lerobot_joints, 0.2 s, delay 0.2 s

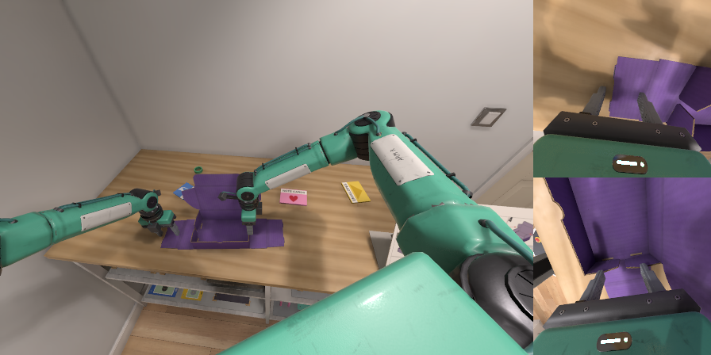R joints 84 31 -118 97 80 -60 2, 546 -143 74, 1 1 -100, 93 -38 0, 66. L joints 78 21 -118 63 100 -55 18, 669 166 15, -3 -7 -100, -38 -92 8, 60. Torso joints 805. Base. Head -23 45. Camera 122 -31 749, 66 -28 -70, -39 -92 0
{"right_j1.pos": 83.8, "right_j2.pos": 30.8, "right_j3.pos": -117.7, "right_j4.pos": 97.0, "right_j5.pos": 79.8, "right_j6.pos": -59.5, "right_j7.pos": 2.3, "right_grip.pos": 60, "left_j1.pos": 78.1, "left_j2.pos": 21.0, "left_j3.pos": -118.4, "left_j4.pos": 62.9, "left_j5.pos": 100.2, "left_j6.pos": -54.6, "left_j7.pos": 17.6, "left_grip.pos": 54, "t1.pos": 804.6, "forward.pos": 0.0, "left.pos": 0.0, "turn_left.pos": 0.0, "pan.pos": -22.9, "tilt.pos": 44.7}

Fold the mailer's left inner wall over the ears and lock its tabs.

{"right_j1.pos": 82.1, "right_j2.pos": 30.1, "right_j3.pos": -118.3, "right_j4.pos": 94.7, "right_j5.pos": 80.2, "right_j6.pos": -58.8, "right_j7.pos": 0.9, "right_grip.pos": 64, "left_j1.pos": 78.1, "left_j2.pos": 20.6, "left_j3.pos": -117.9, "left_j4.pos": 63.5, "left_j5.pos": 100.3, "left_j6.pos": -54.6, "left_j7.pos": 18.0, "left_grip.pos": 54, "t1.pos": 802.6, "forward.pos": 0.1, "left.pos": -0.1, "turn_left.pos": 0.0, "pan.pos": -22.8, "tilt.pos": 44.7}
